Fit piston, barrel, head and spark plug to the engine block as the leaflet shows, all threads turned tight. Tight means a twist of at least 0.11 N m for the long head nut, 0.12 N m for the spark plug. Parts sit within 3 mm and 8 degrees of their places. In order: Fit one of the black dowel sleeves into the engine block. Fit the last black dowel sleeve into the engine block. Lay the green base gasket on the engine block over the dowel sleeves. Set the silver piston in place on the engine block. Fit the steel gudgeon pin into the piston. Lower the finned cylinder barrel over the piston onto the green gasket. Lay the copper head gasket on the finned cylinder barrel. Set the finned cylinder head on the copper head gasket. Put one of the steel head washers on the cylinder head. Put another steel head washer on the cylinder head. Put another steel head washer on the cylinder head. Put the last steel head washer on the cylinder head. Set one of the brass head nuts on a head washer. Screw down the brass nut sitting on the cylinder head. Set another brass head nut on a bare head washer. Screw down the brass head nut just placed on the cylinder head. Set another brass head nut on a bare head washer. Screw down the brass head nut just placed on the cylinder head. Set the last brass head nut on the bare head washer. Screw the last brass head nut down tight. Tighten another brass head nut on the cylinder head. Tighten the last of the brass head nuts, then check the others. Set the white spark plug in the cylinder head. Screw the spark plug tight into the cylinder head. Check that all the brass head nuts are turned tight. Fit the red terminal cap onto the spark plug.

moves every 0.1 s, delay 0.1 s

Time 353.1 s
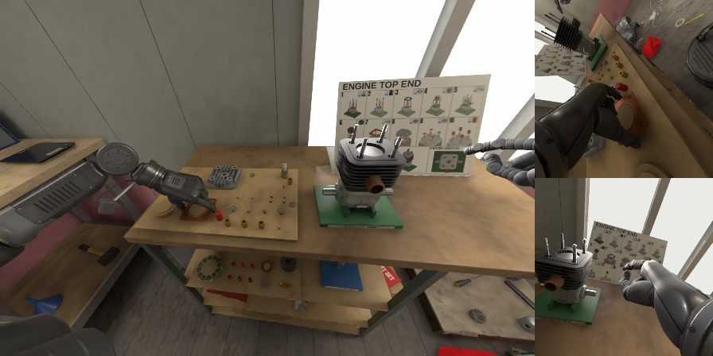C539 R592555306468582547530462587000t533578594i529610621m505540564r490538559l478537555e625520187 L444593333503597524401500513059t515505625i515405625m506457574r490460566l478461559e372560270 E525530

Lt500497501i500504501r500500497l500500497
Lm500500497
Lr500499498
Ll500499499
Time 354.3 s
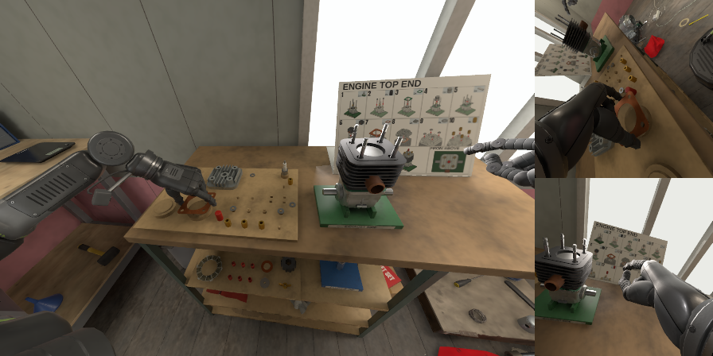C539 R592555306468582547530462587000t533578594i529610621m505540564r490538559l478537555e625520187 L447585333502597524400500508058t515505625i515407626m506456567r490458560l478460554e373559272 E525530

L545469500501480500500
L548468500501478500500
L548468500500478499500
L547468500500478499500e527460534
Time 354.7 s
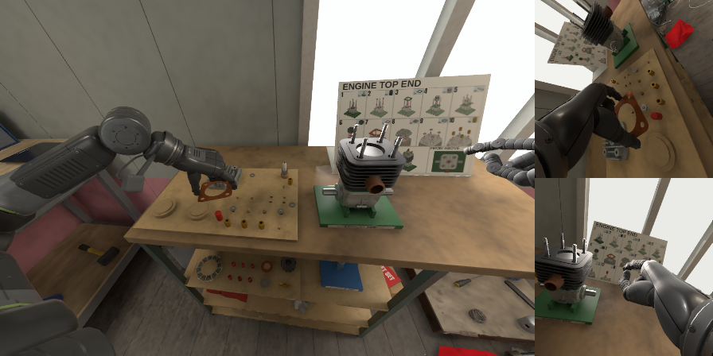C539 R592555306468582547530462587000t533578594i529610621m505540564r490538559l478537555e625520187 L465573334495597524402500480058t515505625i515407626m506456567r490458560l478460554e377550283 E525530

L547468499500477500500
L547468499500477500500
L549468500500477499500
L548468500500478499500e552449523
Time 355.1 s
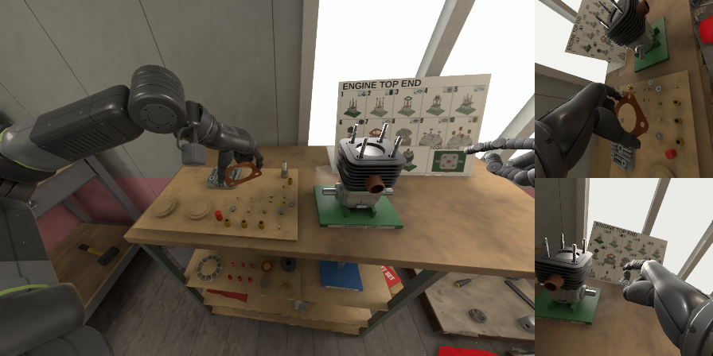C539 R592555306468582547530462587000t533578594i529610621m505540564r490538559l478537555e625519187 L486559334487597520414499448058t515505625i515407626m506456567r490458560l478460554e395527299 E525530

L548467500500477499500e556449517
L546469500500478500500e559453511
L546469499500478500500e562457506
L548468499501478500500e565460501
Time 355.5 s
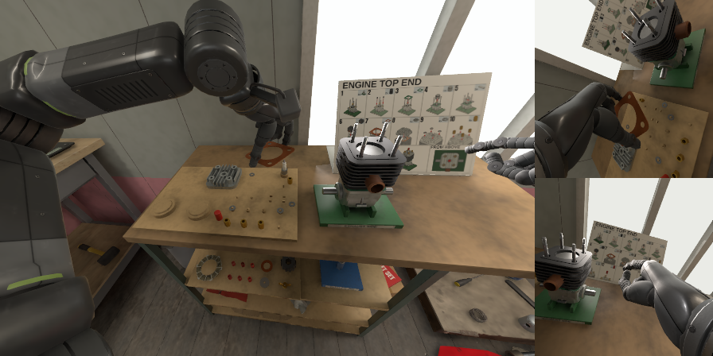C539 R591555306468582547530462587000t533578594i529610621m505540564r490538559l478537555e624519187 L502548334482597516431499427058t515505625i515407626m506456567r490458560l478460554e412512304 E525530

L548471500501478500500e567466497
L551476500500479500500e570473494
L552481500500480499500e571480491
L554488500500481500500e572489490
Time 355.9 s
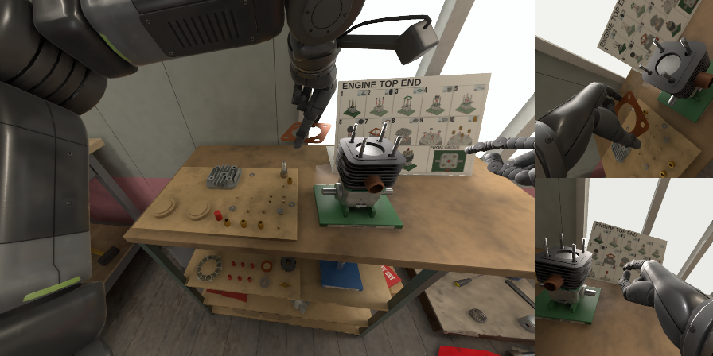C539 R591555306468582547530462587000t533578594i529610621m505540564r490538559l478537555e624519187 L522537334478597510456499410058t515505625i515407626m506456567r490458560l478460554e439498303 E525530

L554492501501482500500e573495487
L553496501501483500500e573502485
L549498501501485499500
L539499500501488499500
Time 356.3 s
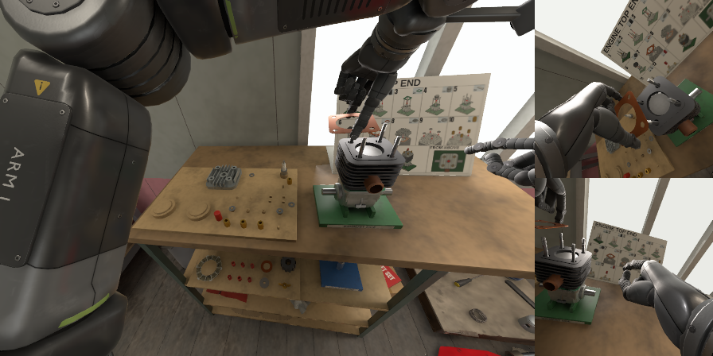C539 R591555306468582547530462587000t533578594i529610621m505540564r490538559l478537555e624519187 L544535334476597504480499402058t515505625i515407626m506456567r490458560l478460554e468495298 E525530

L528499500501491499500e543518493
L514498500
L503499500500499500500
L498498500500500500500
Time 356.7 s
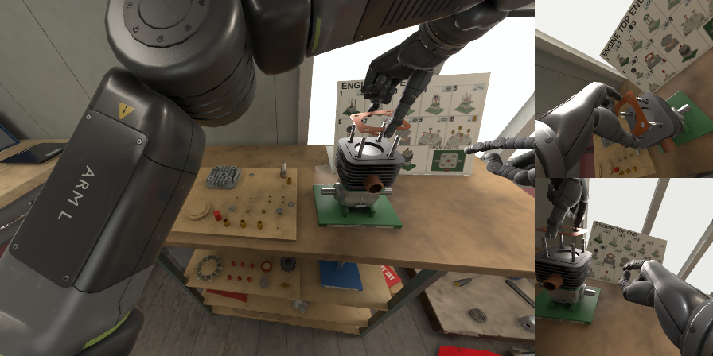C539 R591555306468582547530462587000t533578594i529610621m505540564r490538559l478537555e624519187 L554535334476597502490500400058t515505625i515407626m506456567r490458560l478460554e485501295 E525530

hold
hold
hold
hold
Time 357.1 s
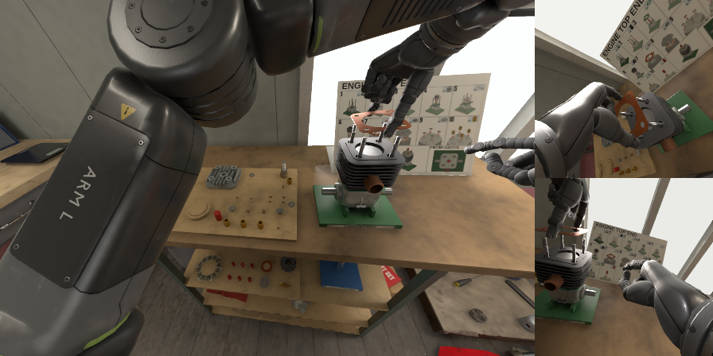C539 R591555306468582547530462587000t533578594i529610621m505540564r490538559l478537555e624519187 L554535334476597502490500400058t515505625i515407626m506456567r490458560l478460554e486501295 E525530

hold
hold
L496498499
hold
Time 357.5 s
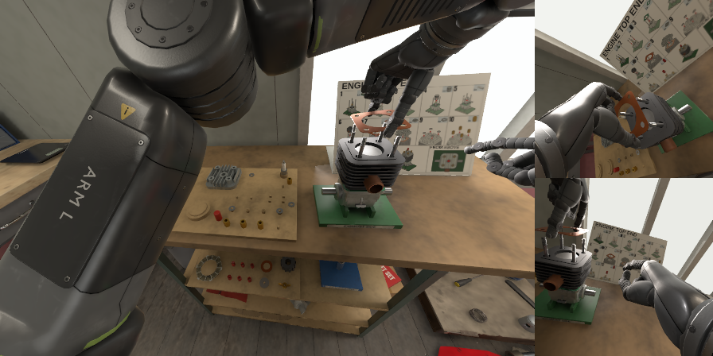C539 R591555306468582547530462587000t533578594i529610621m505540564r490538559l478537555e624519187 L554535334476597502490500400058t515505625i515407626m506456567r490458560l478460554e486501295 E525530

hold
hold
L499504499500500502500
L500508499499500505500
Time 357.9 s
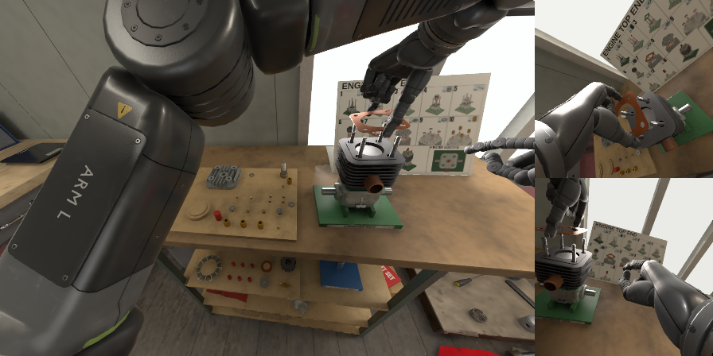C539 R591555306468582547530462587000t533578594i529610621m505540564r490538559l478537555e624519187 L554535334475597502490500400058t515505625i515407626m506456567r490458560l478460554e485501295 E525530

L501510499499500505500e512511502
L501509499499500504500e510512504
L499508499e505510506
L498507500e502508506
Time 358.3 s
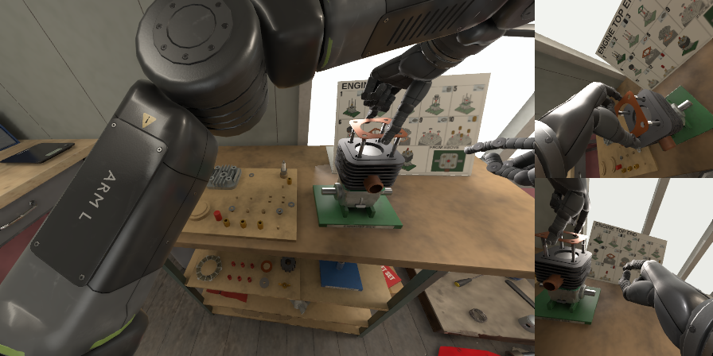C539 R591555306468582547530462587000t533578594i529610621m505540564r490538559l478537555e624519187 L554540334470595501490498400058t515505625i515407626m506456567r490458560l478460554e488505296 E525530

L498507500e501508506
L498506500e501508506
L498504499t500498500i500504501r499500499
hold
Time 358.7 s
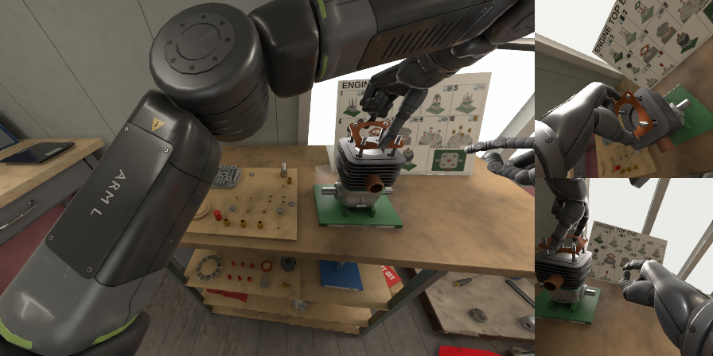C539 R591555306468582547530462587000t533578594i529610621m505540564r490538559l478537555e624519187 L554542334470595501490498400052t515501626i515410626m506456567r490458560l478460554e488507298 E525530

Li500503500
L499499498
hold
Lt500499500i500503500
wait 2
Lt500499499i500504500
L498502499
L498509499t500499499
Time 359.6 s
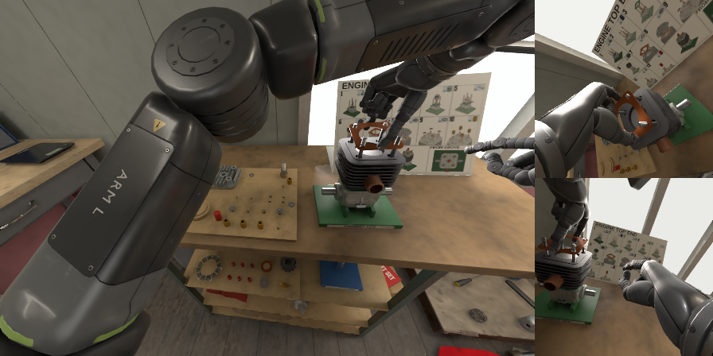C539 R591555306468582547530462587000t533578594i529610621m505540564r490538559l478537555e624519187 L554542334470595501491498400049t515498626i515411626m506456567r490458559l478460554e488507299 E525530

L499514499t500497500i500506500e500511508
L499514499e501513509
L499512499
L498510499
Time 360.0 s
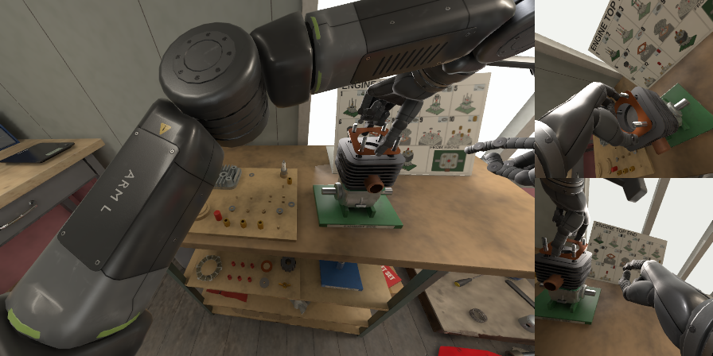C539 R591555305468582547530462587000t533578594i529610621m505540564r490538559l478537555e624519187 L554547334470595501490498400048t514497625i515412625m506456567r490458559l478460554e488510301 E525530

L498511499
hold
hold
hold
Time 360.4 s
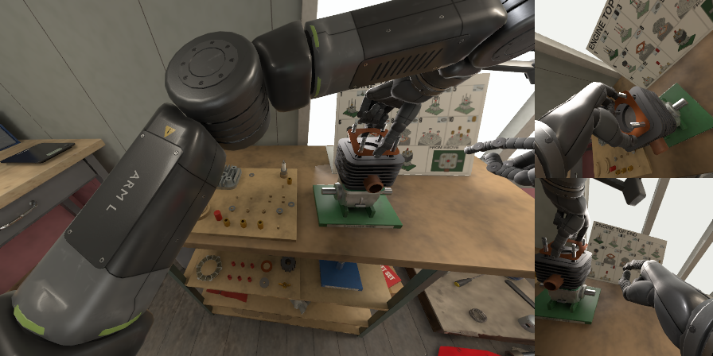C539 R591555306468582547530462587000t533578594i529610621m505540564r490538559l478537555e624519188 L555548334470596499491496400049t511498624i515413625m506456567r490458559l478460554e488512302 E525530

hold
hold
Lt504500501i500499501m500500501r500500502l501500501
Lt504508501i500490501m500500505l500500502
Lt504512499i500485499m500500506r501503504l501502503
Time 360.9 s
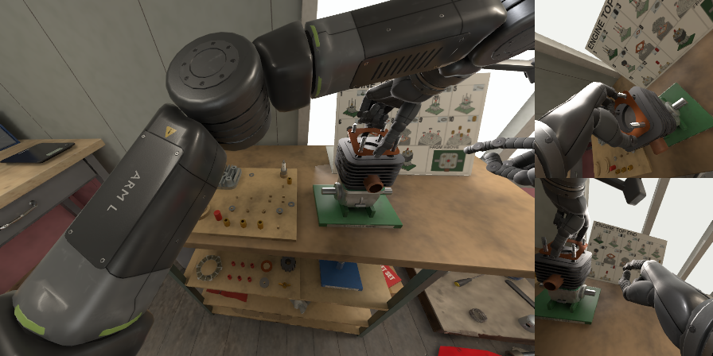C539 R591555306468582547530462587000t533578594i529610621m505540564r490538559l478537555e624519188 L554548334470595499491496400049t511498624i515412625m506456567r490458559l478460554e488512302 E525530

Lt503508499i501487498m500500506r500502504l501502503
Li502492498l501501503
Li502494498r500500502
Li501499500r500500502
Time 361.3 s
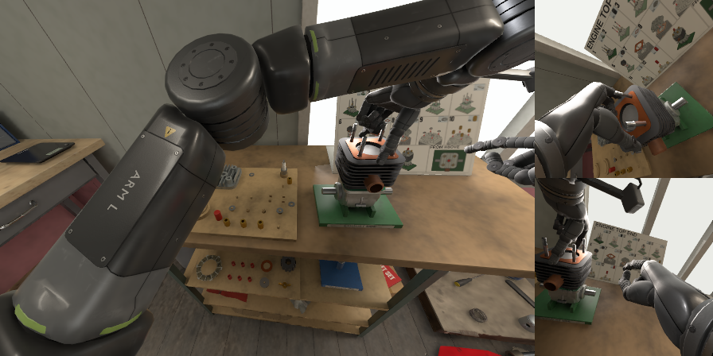C539 R591555306468582547530462587000t533578594i529610621m505540564r490538559l478537555e624519187 L554550334470595501490498400070t515511623i515395624m506457574r490460564l479462558e487512303 E525530

Lt500499501i500502501l500499501
L498498499t500493502i500507502m500500498r500499500l500499500
L498497499t500492502i500508502m500500497r500499498l500499498
L498496499t500491503i500509503m500500497r500500497
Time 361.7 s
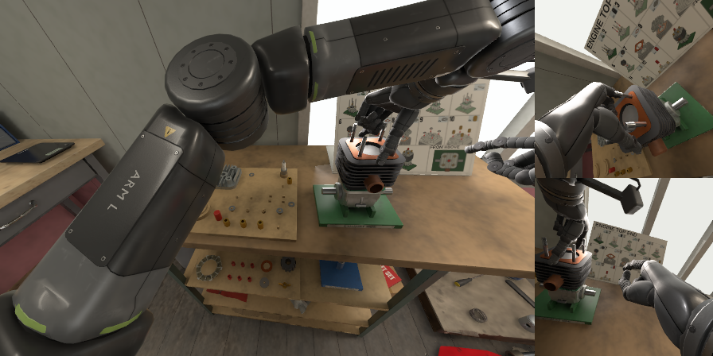C539 R591555306468582547530462587000t533578594i529610621m505540564r490538559l478537555e624519187 L554550334470595501490498400070t515510623i515395624m506456574r490460566l479461559e487512302 E525530

L498497499t500495501m500500497r500500497l500500498
L499497499t500507498i500492498m500500503r500500502l500500502
L499496500l500501503
L499496500i500494498r500500502l500500502
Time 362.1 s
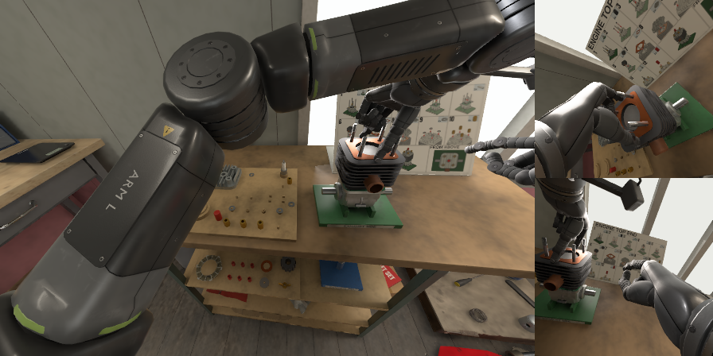C539 R591555306468582547530462587000t533578594i529610621m505540564r490538559l478537555e624519187 L554549334470595501490498400060t515504625i515402626m506457571r490460563l479460557e487511302 E525530

L498496500r500500501l500500501
L498496499
L498495499
L498492499
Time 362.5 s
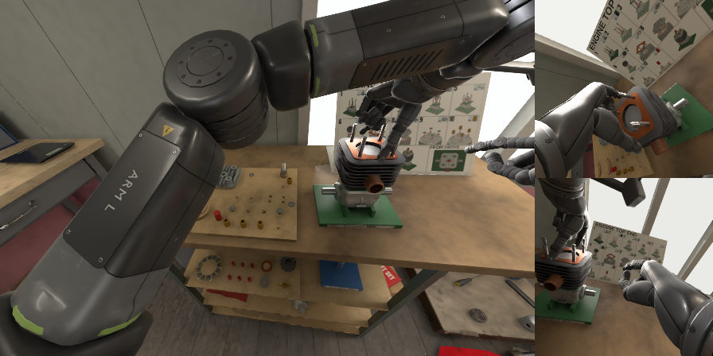C539 R591555306468582547530462587000t533578594i529610621m505540564r490538559l478537555e624519187 L554547334470595501490498400070t515511623i515396624m506456574r490460566l478461560e487511302 E525530

L498486500
L499475500
L499466499
L499466498
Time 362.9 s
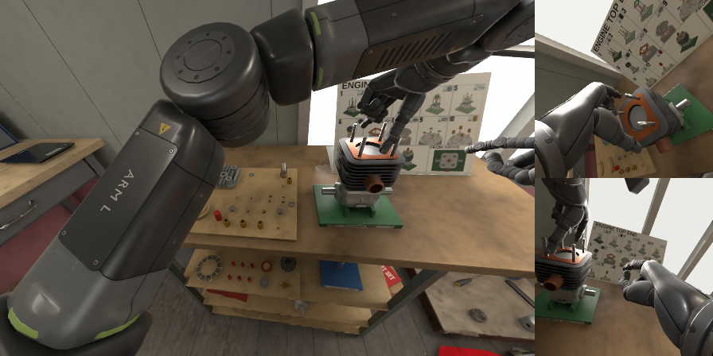C539 R591555306468582547530462587000t533578594i529610621m505540564r490538559l478537555e624519187 L554542334470595501490498400070t515511623i515396624m506456574r490460566l478461560e488509300 E525530

L498473499
L498484500
hold
hold
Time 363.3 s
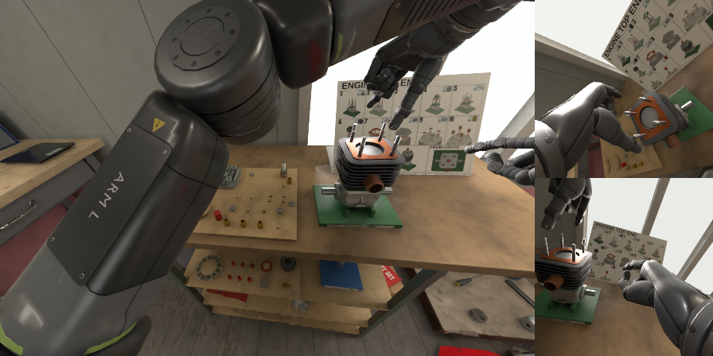C539 R591555306468582547530462587000t533578594i529610621m505540564r490538559l478537555e624519187 L554531334470595501490498400070t515511623i515396624m506456574r490460566l478461560e491506296 E525530

hold
hold
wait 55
Li501500500m500500502
Li504499500m499497518
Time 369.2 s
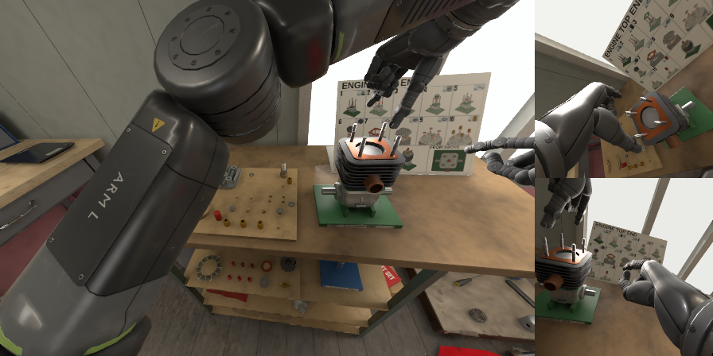C539 R591555306468582547530462587000t533578594i529610621m505540564r490538559l478537555e624519187 L554531334470595501490498400070t515511623i515396624m506456575r490460566l478461560e491506295 E525530

Lt500501500i506499500m499480539
Li507499500m500456545
Li505499500m501447530
Lm501459511
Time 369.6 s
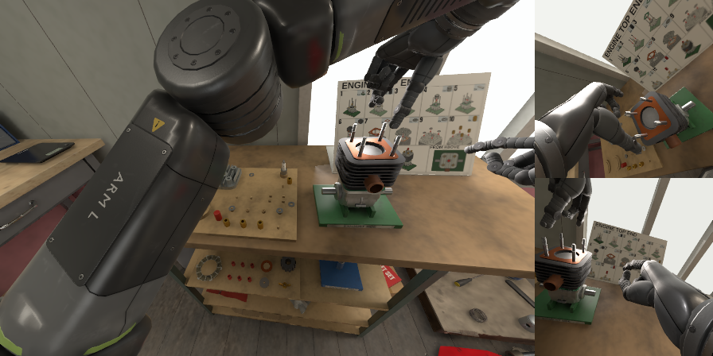C539 R591555306468582547530462587000t533578594i529610621m505540564r490538559l478537555e624519187 L554531334470595501490498400081t515512623i521395624m505437615r490460566l478461560e491506295 E525530

Lm501478500
hold
Lt500499500i500501500m500498499
L491503502500503499500i500501501
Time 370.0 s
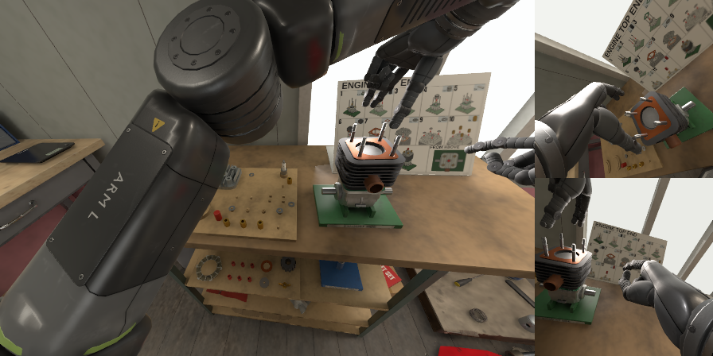C539 R591555306468582547530462587000t533578594i529610621m505540564r490538559l478537555e624519187 L554531334470595501490498400096t515512623i524394624m506395625r490460566l478461560e491506295 E525530

L480508506499508499500e469497520
L465514512498514498500e446500532
L455519515497519497500e434504535
L450523516496522496500
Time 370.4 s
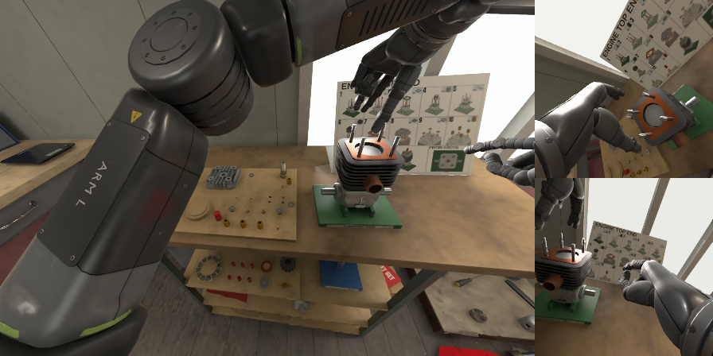C539 R591555306468582547530462587000t533578594i529610621m505540564r490538559l478537555e624519187 L547534337471596503480497402096t515511623i524395624m506395625r490460566l478461560e479506303 E525530

L449523516495523496500
L448524516496523497500
L448524517496524497500
L448524517496524497500e432531508
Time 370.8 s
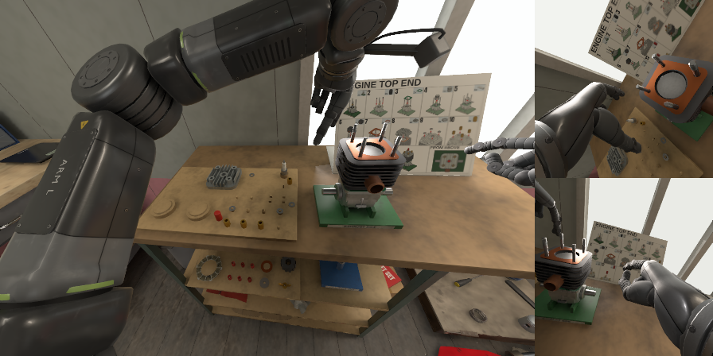C539 R591555306468582547530462587000t533578594i529610621m505540564r490538559l478537555e624519187 L525546344478597507447494415096t515511623i524395625m506395625r490460566l478461560e442517316 E525530

L448523518496523496500
L448524518496523496500
L448524518496523497500
L447524518496523497500
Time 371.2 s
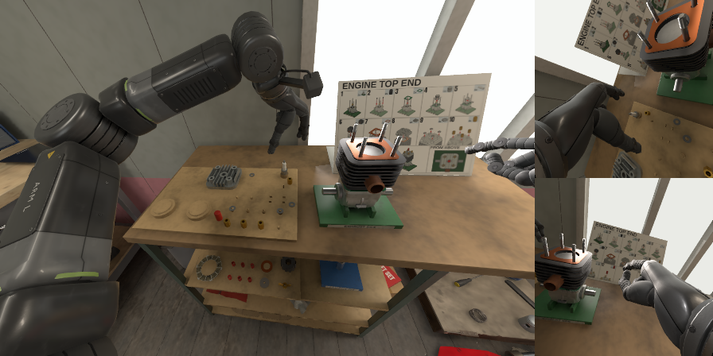C539 R591555306468582547530462587000t533578594i529610621m505540564r490538559l478537555e624519187 L508554351484599507425493434096t515511623i524395625m506395625r490460566l478461560e423527316 E525530

L448523517496523497500
L448524518496524497500e464525485
L449524518496524497500e472520486
L449524518496524496500e478519488
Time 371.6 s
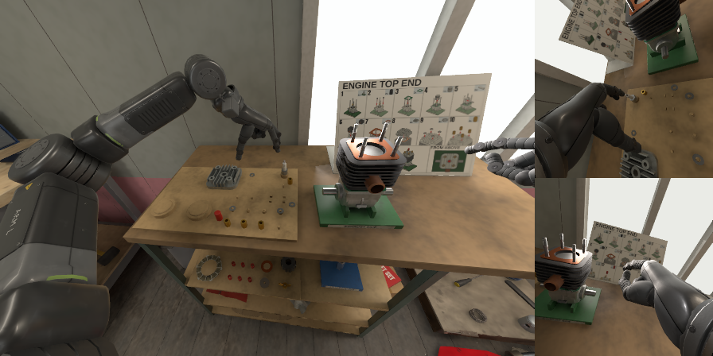C539 R592555306468582547530462587000t533578594i529610621m505540564r490538559l478537555e625519187 L488564358491599506408494462096t515511623i524395625m506395625r490460566l478461560e406539311 E525530

L449524518497524497500e486517492
L452523517497523497500e494513497
L454521516497521497500
L463517512498517498500
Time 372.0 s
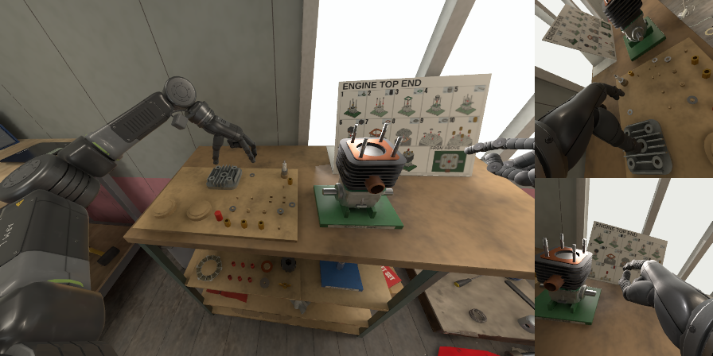C539 R592555306468582547530462587000t533578594i529610621m505540564r490538559l478537555e625519187 L468575366497600503400498494096t515511623i524395625m506395625r490460566l478461560e399546308 E525530

L473512509499513499500
L486506505499508500500
hold
hold
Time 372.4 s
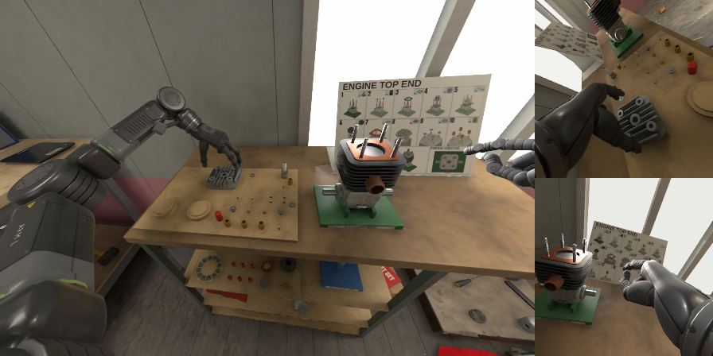C539 R592555306468582547530462587000t533578594i529610621m505540564r490538559l478537555e625519187 L456581370500600500401500513096t515511623i524395625m506395625r490460566l478461560e401549309 E525530

hold
hold
hold
L502499499
hold
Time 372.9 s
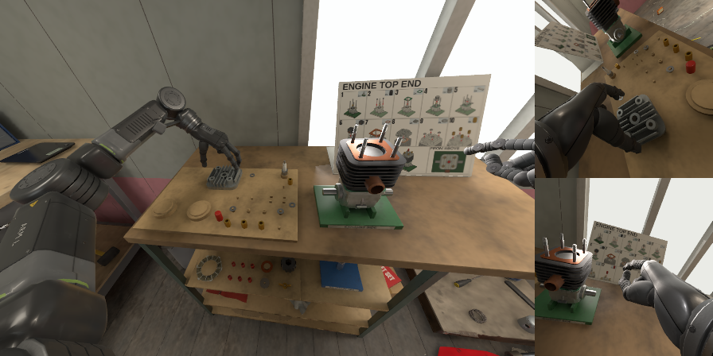C539 R592555306468582547530462587000t533578594i529610621m505540564r490538559l478537555e625519187 L456581370500600500401500513096t515511623i524395625m506395625r490460566l478461560e401549309 E525530

hold
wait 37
L500506498
L500513498
L500518499
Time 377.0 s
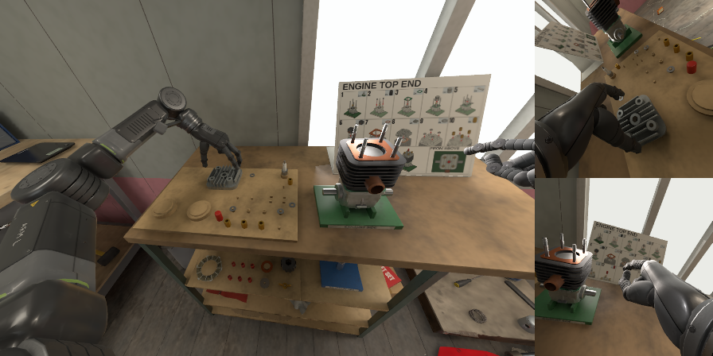C539 R592555306468582547530462587000t533578594i529610621m505540564r490538559l478537555e625519187 L456581370500600500401500513096t515511623i524395625m506395625r490460566l478461560e401549309 E525530

L500516499
L500514499
L500511499
L500507499
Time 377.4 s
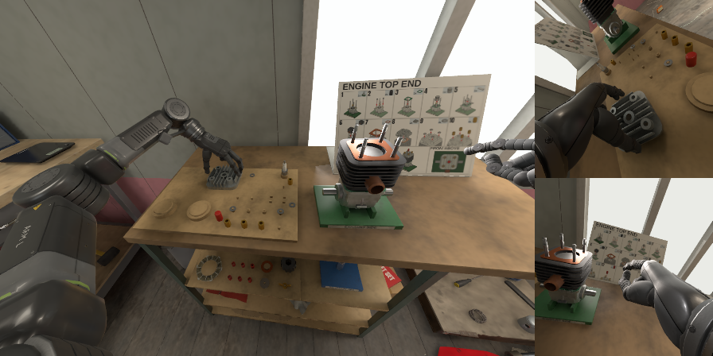C539 R592555306468582547530462587000t533578594i529610621m505540564r490538559l478537555e625519187 L456589370500600500401500513096t515511623i524395625m506395625r490460566l478461560e400552309 E525530

hold
hold
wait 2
Li500502500
hold
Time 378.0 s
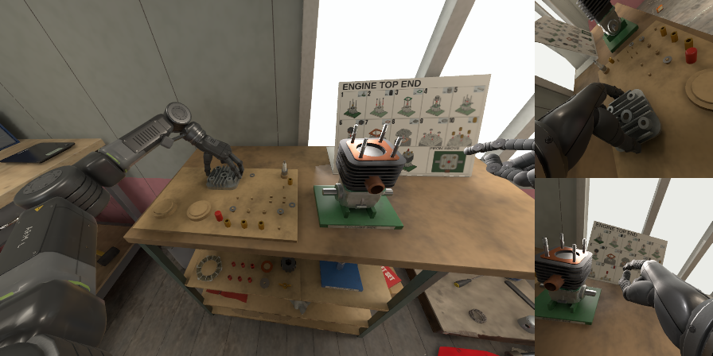C539 R592555306468582547530462587000t533578594i529610621m505540564r490538559l478537555e625519187 L456591370500600500401500513096t515511623i524395624m506395625r490460566l478461560e400552309 E525530

hold
Li500501501
Li500502501
Li500502500
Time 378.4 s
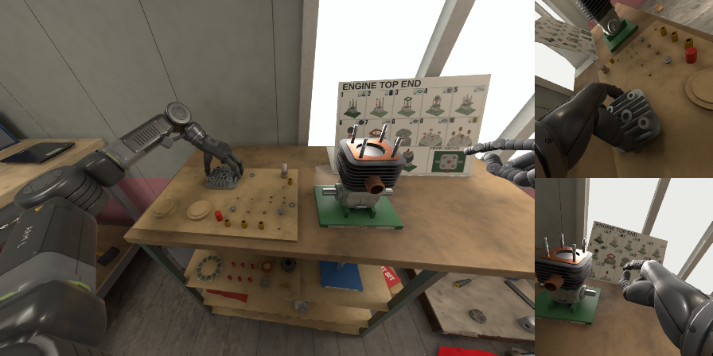C539 R592555306468582547530462587000t533578594i529610621m505540564r490538559l478537555e625519187 L456591370500600500401500513096t515511623i524395624m506395625r490460566l478461560e400552309 E525530

Li500502500
L500499499i500502500
Li499505502
Li499507502
Li499507502
Li500507501
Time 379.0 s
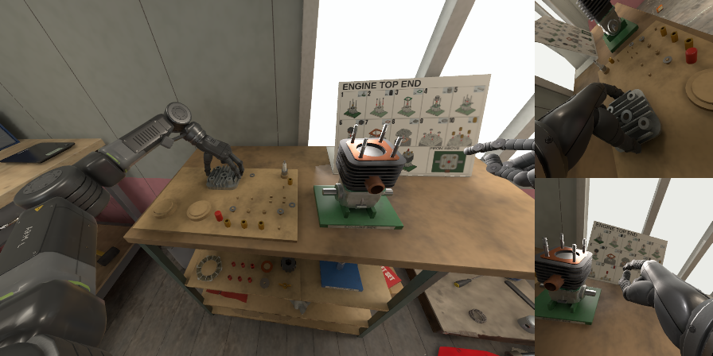C539 R592555306468582547530462587000t533578594i529610621m505540564r490538559l478537555e625519187 L456591370500600500401500513096t515512623i523398625m506395625r490460566l478461560e400552309 E525530

Li500507502
Lt501498501i500508502
hold
Lt501497501i499508502
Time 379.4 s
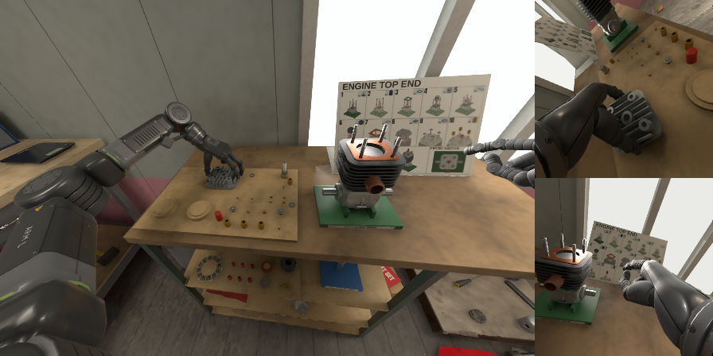C539 R592555306468582547530462587000t533578594i529610621m505540564r490538559l478537555e625519187 L457590370500600500401500513096t515514622i524401626m506395625r490460566l478461560e400552309 E525530

Lt501495501
Lt501498501i500502501m500506500
Li500499500
Li500498499m500506500
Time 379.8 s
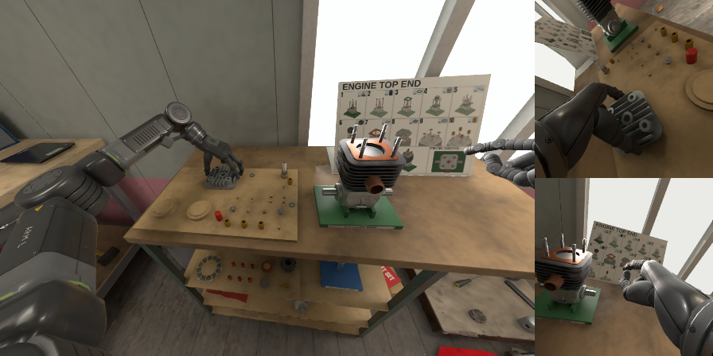C539 R592555306468582547530462587000t533578594i529610621m505540564r490538559l478537555e625519187 L456590370500600500401500513096t515514622i523400626m506397625r490460566l478461560e400552309 E525530

Lt500498501i500497499m500506500
Lt500497501m500501500
Lt500481505i500505502m500507501r500500499l501500499
Lt501463505i499515503m500516500r500500497l501500497
Lt501450502i499523503m500524498
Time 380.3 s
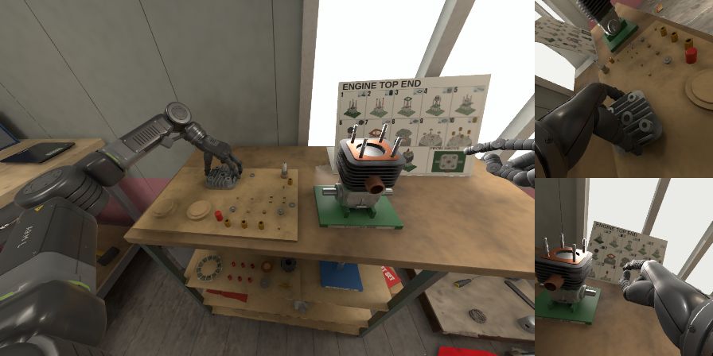C539 R592555306468582547530462587000t533578594i529610621m505540564r490538559l478537555e625519187 L456590370500600500401500513096t515513623i523398626m506401625r490460566l479461560e400552309 E525530

Lm500525498r500500497l501500497
Lt501451501i499523503m500527497r500500497
Ll500500498
Lr500500497l500500498
